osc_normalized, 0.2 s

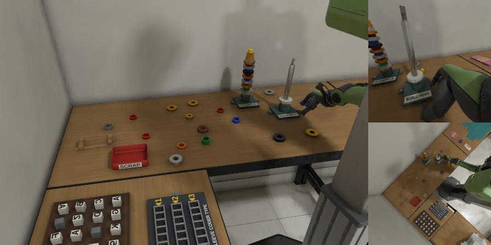R 419 -224 61, 40 41 -82, 74 -67 3, 30, tips 17 15 116, 16 77 110, 6 44 73, -10 40 65. Base. Camera -396 580 704, 78 -27 -56, -34 -94 -2

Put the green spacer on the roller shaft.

[-0.064, 0.181, 0.031, -0.052, -0.056, 0.088, 0.35, -0.007, -0.015, 0.019, -0.007, 0.009, 0.010, 0.000, 0.000, 0.000, 0.000, 0.000, 0.000, 0.000, 0.000, 0.000]
